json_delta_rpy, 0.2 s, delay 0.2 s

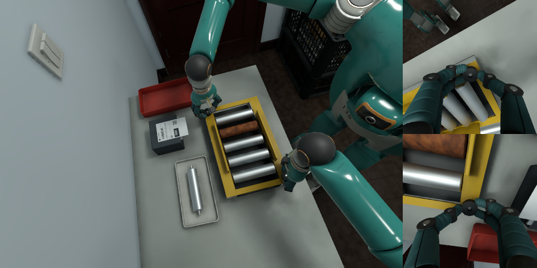R 479 -344 871, 0 1 -100, 99 -10 -1, 19, tips 0 -21 144, 12 17 146, -12 14 145. L 398 1 874, 1 0 -100, 75 66 1, 18, tips 0 21 144, 12 -13 145, -12 -15 146. Base. Camera 634 30 1547, -12 -41 -90, -84 52 -13

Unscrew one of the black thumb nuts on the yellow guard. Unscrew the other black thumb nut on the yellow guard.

{"right": {"position": {"x": 0.0, "y": 0.1, "z": 0.3}, "rotation": {"roll": 0.0, "pitch": 0.3, "yaw": 0.5}, "grip": 0.22, "thumb": {"thumb_x": 0.0, "thumb_y": -3.3, "thumb_z": -0.1}, "index": {"index_x": 0.0, "index_y": 3.7, "index_z": -0.5}, "middle": {"middle_x": 0.0, "middle_y": 3.7, "middle_z": 0.1}}, "left": {"position": {"x": -0.7, "y": -0.2, "z": -0.3}, "rotation": {"roll": 0.0, "pitch": 0.2, "yaw": 0.9}, "grip": 0.21, "thumb": {"thumb_x": 0.0, "thumb_y": 2.7, "thumb_z": 0.3}, "index": {"index_x": 0.0, "index_y": -2.9, "index_z": 0.4}, "middle": {"middle_x": 0.0, "middle_y": -2.9, "middle_z": 0.0}}}
